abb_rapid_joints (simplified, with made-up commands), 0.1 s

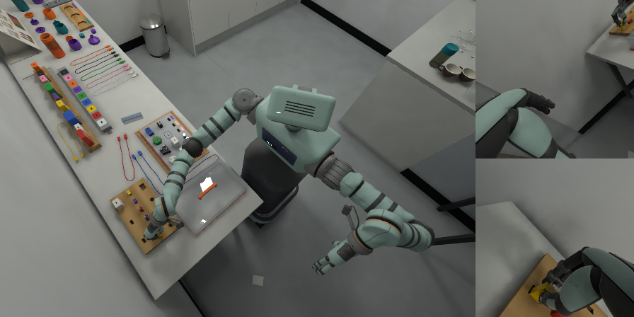R joints 77 23 -34 61 55 -92 67, 717 -98 57, -1 0 -100, 100 -4 -1, 6, tips 13 27 104, 20 45 106, 6 46 105. L joints -13 93 73 128 140 -118 79, 352 371 305, 0 0 -100, -100 0 0, 81, tips 13 10 103, 18 -89 104, 3 -90 105. Torso joints 165. Base. Camera 596 174 1019, -34 -28 -90, -72 69 6
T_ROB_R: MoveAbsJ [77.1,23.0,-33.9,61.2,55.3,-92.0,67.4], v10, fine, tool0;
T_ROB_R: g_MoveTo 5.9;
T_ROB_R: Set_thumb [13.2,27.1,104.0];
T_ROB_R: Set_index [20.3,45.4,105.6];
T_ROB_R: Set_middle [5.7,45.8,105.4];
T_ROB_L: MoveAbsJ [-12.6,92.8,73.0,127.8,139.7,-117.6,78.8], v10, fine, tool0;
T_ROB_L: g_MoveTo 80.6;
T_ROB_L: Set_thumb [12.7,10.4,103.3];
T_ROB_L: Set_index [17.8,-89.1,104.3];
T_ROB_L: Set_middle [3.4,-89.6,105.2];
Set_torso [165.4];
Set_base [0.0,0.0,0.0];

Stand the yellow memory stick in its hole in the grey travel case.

T_ROB_R: MoveAbsJ [76.0,26.4,-30.8,69.5,59.9,-100.7,70.6], v400, fine, tool0;
T_ROB_R: g_MoveTo 0.0;
T_ROB_R: Set_thumb [14.1,39.2,99.9];
T_ROB_R: Set_index [18.1,37.3,102.7];
T_ROB_R: Set_middle [4.7,38.7,102.3];
T_ROB_L: MoveAbsJ [-12.6,92.8,73.1,127.8,139.7,-117.7,78.9], v10, fine, tool0;
